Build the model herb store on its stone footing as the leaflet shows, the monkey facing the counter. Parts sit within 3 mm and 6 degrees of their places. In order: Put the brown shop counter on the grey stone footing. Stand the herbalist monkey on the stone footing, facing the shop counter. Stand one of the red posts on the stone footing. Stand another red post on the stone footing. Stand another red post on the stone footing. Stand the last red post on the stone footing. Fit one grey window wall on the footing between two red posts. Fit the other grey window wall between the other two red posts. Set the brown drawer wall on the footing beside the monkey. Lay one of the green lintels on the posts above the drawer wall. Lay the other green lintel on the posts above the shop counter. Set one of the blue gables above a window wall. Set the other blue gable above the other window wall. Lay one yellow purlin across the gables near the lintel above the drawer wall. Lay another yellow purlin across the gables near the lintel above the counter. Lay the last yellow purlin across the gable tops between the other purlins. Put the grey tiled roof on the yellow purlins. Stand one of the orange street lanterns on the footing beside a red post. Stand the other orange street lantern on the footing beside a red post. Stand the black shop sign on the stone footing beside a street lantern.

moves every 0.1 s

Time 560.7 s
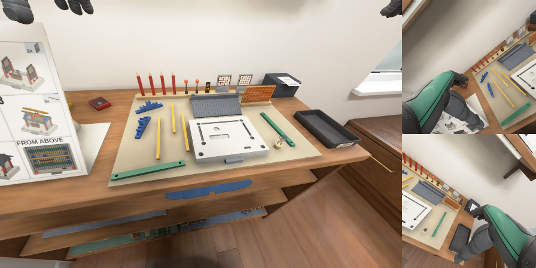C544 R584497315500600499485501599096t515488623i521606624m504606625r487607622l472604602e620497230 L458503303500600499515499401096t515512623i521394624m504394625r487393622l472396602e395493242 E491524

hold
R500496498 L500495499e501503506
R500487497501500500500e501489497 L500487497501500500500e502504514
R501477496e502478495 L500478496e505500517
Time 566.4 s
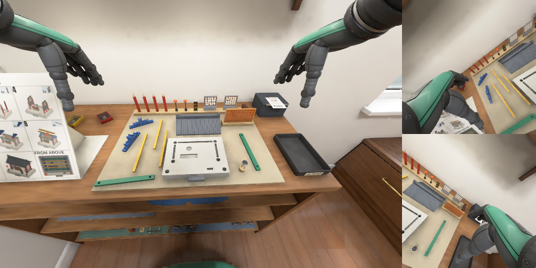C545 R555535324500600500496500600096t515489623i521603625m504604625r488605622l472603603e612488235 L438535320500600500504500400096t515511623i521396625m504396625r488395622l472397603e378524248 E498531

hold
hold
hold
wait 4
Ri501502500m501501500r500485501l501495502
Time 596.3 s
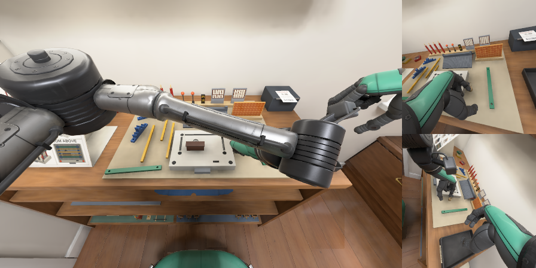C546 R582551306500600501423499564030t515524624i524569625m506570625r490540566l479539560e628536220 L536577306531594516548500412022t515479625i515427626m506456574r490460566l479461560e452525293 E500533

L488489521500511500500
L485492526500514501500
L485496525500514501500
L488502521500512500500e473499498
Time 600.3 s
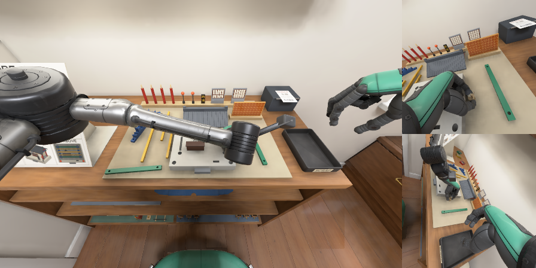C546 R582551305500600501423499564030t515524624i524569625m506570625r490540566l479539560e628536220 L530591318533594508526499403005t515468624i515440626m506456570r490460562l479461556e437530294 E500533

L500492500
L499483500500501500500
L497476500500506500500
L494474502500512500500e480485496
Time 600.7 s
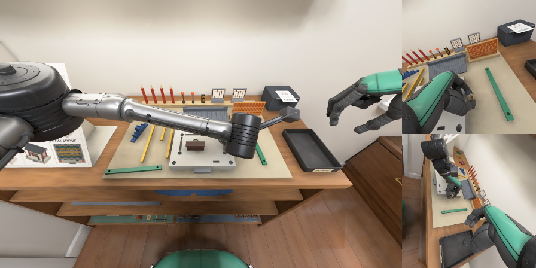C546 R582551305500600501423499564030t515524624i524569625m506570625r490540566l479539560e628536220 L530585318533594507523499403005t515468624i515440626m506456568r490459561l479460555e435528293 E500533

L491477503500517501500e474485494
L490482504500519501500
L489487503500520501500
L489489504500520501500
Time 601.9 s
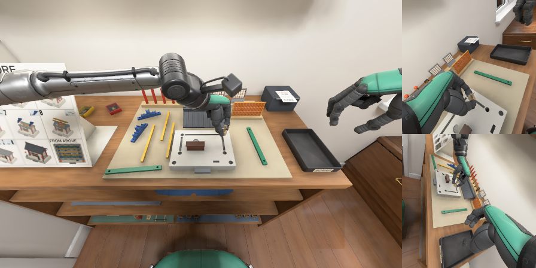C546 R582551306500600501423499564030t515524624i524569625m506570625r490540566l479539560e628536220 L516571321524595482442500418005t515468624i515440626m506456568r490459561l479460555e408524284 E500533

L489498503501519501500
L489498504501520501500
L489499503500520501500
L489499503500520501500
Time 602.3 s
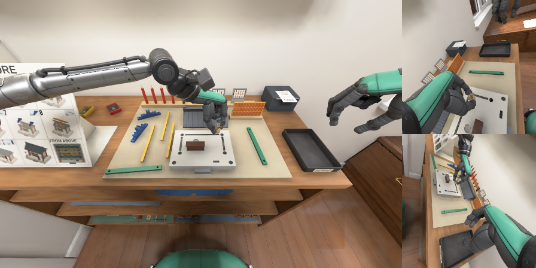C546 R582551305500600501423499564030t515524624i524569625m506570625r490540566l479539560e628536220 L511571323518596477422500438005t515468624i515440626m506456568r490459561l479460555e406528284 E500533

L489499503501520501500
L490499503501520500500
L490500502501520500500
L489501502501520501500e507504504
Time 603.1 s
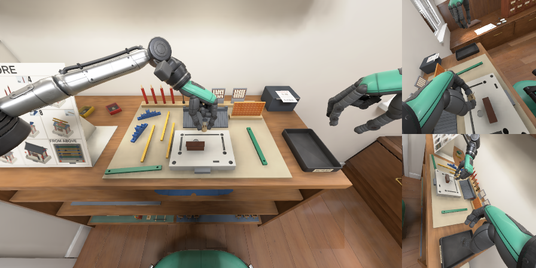C546 R582551305500600501423499564030t515524624i524569625m506570625r490540566l479539560e628536220 L502571325502597474400500491005t515468624i515440626m506456568r490459561l479460555e411534286 E500533

L490503501501519500500
L489503502501519501500
L490504501501519501500
L491507501501517500500e510500504
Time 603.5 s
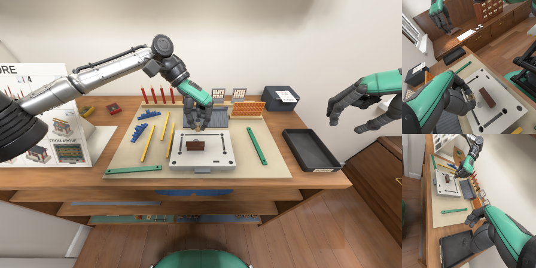C546 R582551305500600501423499564030t515524624i524569625m506570625r490540566l479539560e628536220 L497573326495597476402500519005t515468624i515440626m506456568r490459561l479460555e416536289 E500533

L494515498501511500500
L497521497
L499521496
L500516497500500500500
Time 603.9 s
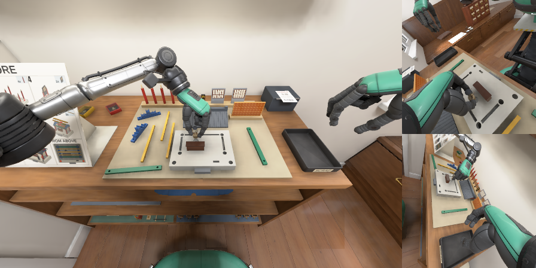C546 R582551305500600501423499564030t515524624i524569625m506570625r490540566l479539560e628536220 L495580325493597477404500529005t515468624i515440626m506456568r490459561l479460555e417539288 E500533

L500509498
hold
hold
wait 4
L499500500499499500500
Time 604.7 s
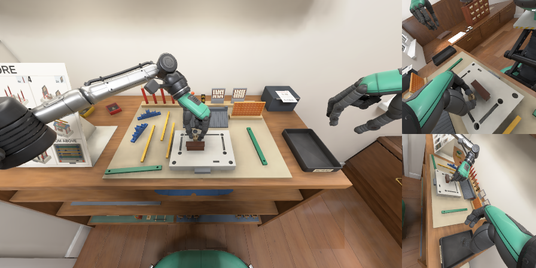C546 R582551305500600501423499564030t515524624i524569625m506570625r490540566l479539560e628536220 L495583324493597477404500529005t515468624i515440626m506456568r490459561l479460555e417540288 E500533

L499502500499496499500
L500503500499495499500
L500504500
L500503499
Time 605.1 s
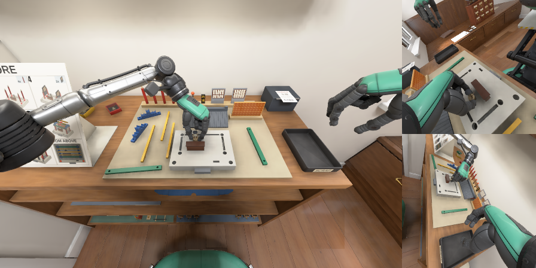C546 R582551305500600501423499564030t515524624i524569625m506570625r490540566l479539560e628536220 L495584324495597476403501524005t515468624i515440626m506456568r490459561l479460555e415541288 E500533

L500502499
hold
L500500499
hold
L499500498
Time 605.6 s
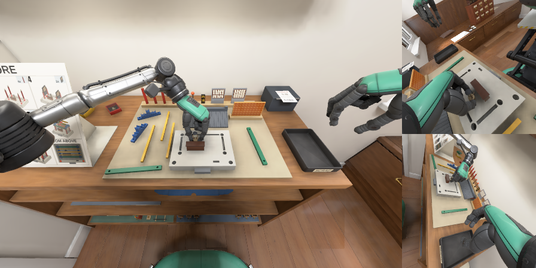C546 R582551305500600501423499564030t515524624i524569625m506570625r490540566l479539560e628536220 L495584324495597476403501524005t515468624i515440626m506456568r490459561l479460555e415541287 E500533

L499500499499500500500
L500501501496500501500
L501501502494500501500
L501502502493500502500
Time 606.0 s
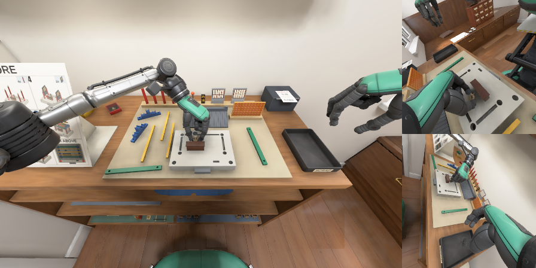C546 R582551305500600501423499564030t515524624i524569625m506570625r490540566l479539560e628536220 L495585324494595470403501524005t515468624i515440626m506456568r490459561l479460555e417542288 E500533

L501501502494500501500
hold
hold
hold
Lt500497499i500504499
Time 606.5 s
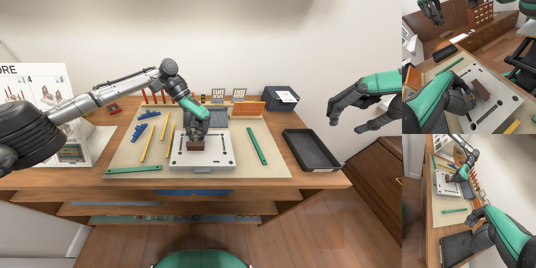C546 R582551306500600501423499564030t515524624i524569625m506570625r490540566l479539560e628536220 L495585325493594466403501524005t516468624i515440626m506456568r490459561l479460555e420542289 E500533

Lt501500500i500501500
Lt500501500i500499500
Lt500502500i500498500
Lt500503500i500498500
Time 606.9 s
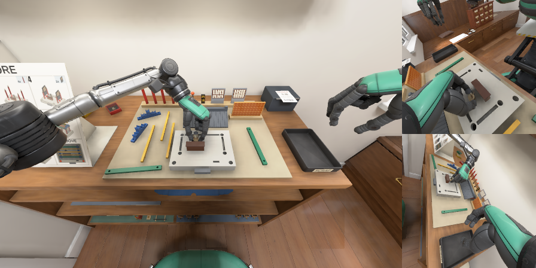C546 R582551305500600501423499564030t515524624i524569625m506570625r490540566l479539560e628536220 L495585325493594466403501524007t516469624i515438626m506456568r490459561l479460555e420542289 E500533

Lt500503500i500497500
Lt499510500i499490499m500500502r500500502l500500502
Lt499513500i499487499r500501503
Lt499513500i500492500m500499503r500501504
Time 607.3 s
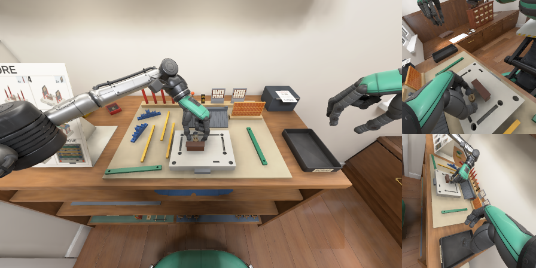C546 R582551306500600501423499564030t515524624i524569625m506570625r490540566l479539560e628536220 L495585324493594466403501524022t516479624i515427625m506456570r490460563l478460556e420542289 E500533

Lt499510500i500498500m500500502r500500502l500500502
Lm500501504r500500502
Lt499503500m500500502
Li500501500m500500502l500500501
Lt498500500
Lt498499500m500500501l501501501
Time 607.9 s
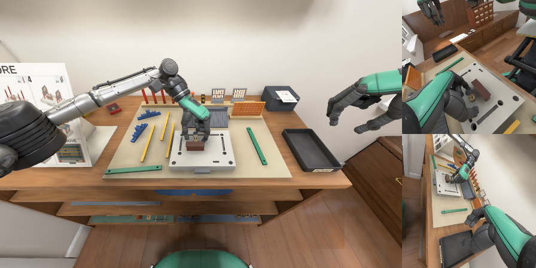C546 R582551306500600501423499564030t515524624i524569625m506570625r490540566l479539560e628536220 L495585324493594466403501524027t515484624i515427625m506456574r490460566l478460559e420542289 E500533

L499498500t498498500
L499490500e499492501
L500482500t500497500
L500476499t501496500
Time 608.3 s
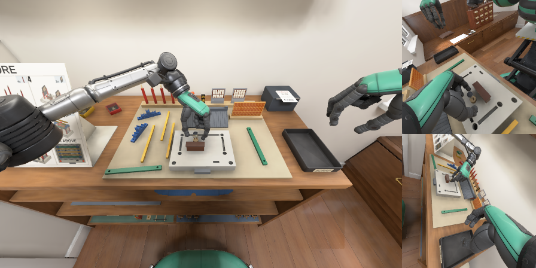C546 R582551305500600501423499564030t515524624i524569625m506570625r490540566l479539560e628536220 L495580324493594466403501524025t514482624i515427625m506456574r491460566l479461559e419540289 E500533

L500476499
L500481500
L500488500
L500494500
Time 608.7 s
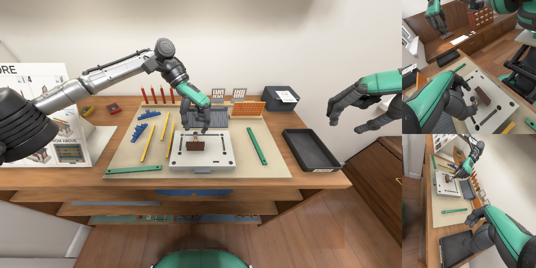C546 R582551305500600501423499564030t515524624i524569625m506570625r490540566l479539560e628536220 L495573324493594466403501524022t515479624i515427625m506456574r491460566l479461559e419537290 E500533

hold
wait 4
Lt500505501i501494501m499500506
Lt500516502i501484502m499496524
Lt501524501i504474500m497465546
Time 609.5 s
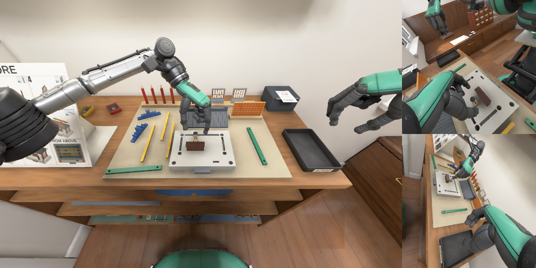C546 R582551305500600501423499564030t515524624i524569625m506570625r490540566l479539560e628536220 L495573324493594466403501524039t514489626i516415627m506455592r491460566l479461559e419537290 E500533

Lt501526498i506478498m499441542
Lt500518497i506485497m501446523
Li505492498m503472503
Lm502489499
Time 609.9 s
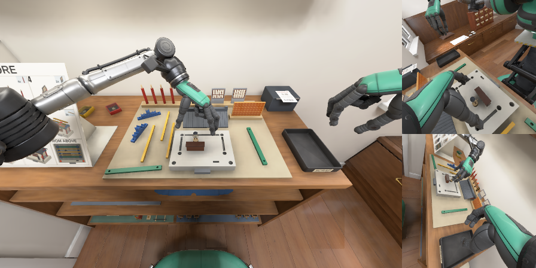C546 R582551305500600501423499564030t515524624i524569625m506570625r490540566l479539560e628536220 L495573324493594466403501524096t515512623i523395624m506397625r491460566l479461559e419537290 E500533

hold
L500497501t500497501i500508501m500506500
L497488505501497500500t500491501i500514501m500513500
L494479512503493500500t500489501i500514500m500513500
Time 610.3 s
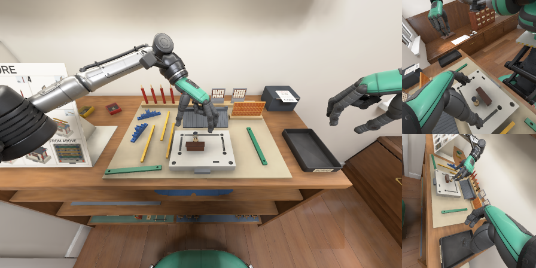C546 R582551305500600501423499564030t515524624i524569625m506570625r490540566l479539560e628536220 L494570326494594467402501521085t515505625i524406625m506404625r491460566l479461559e419536290 E500533

L488476522504488500500t500488500i500512500m500513500
L484477529505484499500t500489500i500513500m500512500e490485496
L482480534506482499500t500488500i500513500m500512500
L482483535507481500500t500488500i500512500m500512500
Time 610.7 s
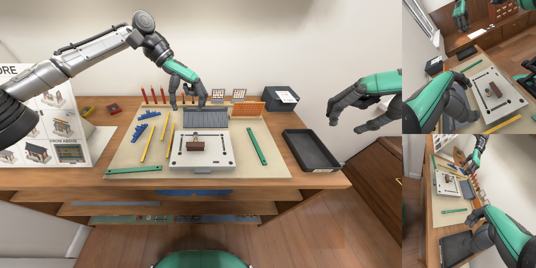C546 R582551306500600501423499564030t515524624i524569625m506570625r490540566l479539560e628536220 L488561339502596473400501498055t515491625i524422625m506420625r491460566l479461559e416530288 E500533

L482487536507481501500t500489500i500512500m500512500
L482489536507482501500t500490500i500505500m500510500
L482491536506482502500t500490500i500504500m500504500
L482493537506481502500t501500500e500490499
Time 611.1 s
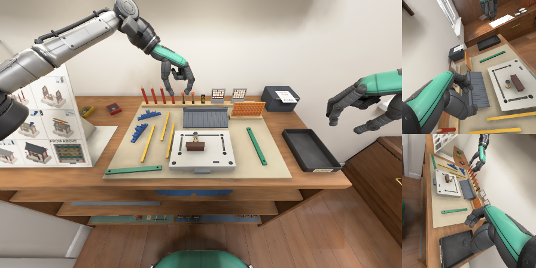C546 R582551306500600501423499564030t515524624i524569625m506570625r490540566l479539560e628536220 L481557355505598483404500471033t515478625i524430625m506430625r491460566l479461559e415527288 E500533

L482495537506481503500t501497499i500505499m500503499r500499498l500500498
L482497537507482503500t500497500i500501500m500502500r499500500l500500501
L483500536506482503500t500497500m501500500l500500501
L483504536506482504500t500500501m500499501
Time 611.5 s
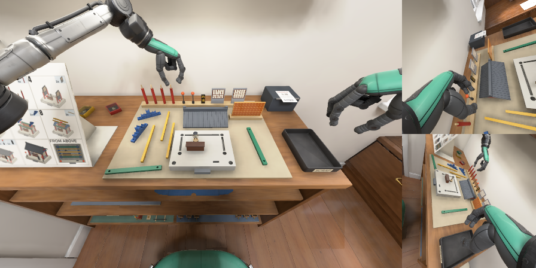C546 R582551306500600501423499564030t515524624i524569625m506570625r490540566l479539560e628536220 L473556371505600493416500446030t515476624i524432625m507431625r490460566l479461560e417524288 E500533

L483510537506482504500t500499500
L485517534505483504500t500494499i500502500m500503500r500500499l500500499
L488526526503487504500t500498500i500499500m500501500r501500500l501500500
L492530517502492503500i500499500l501500500e506508502
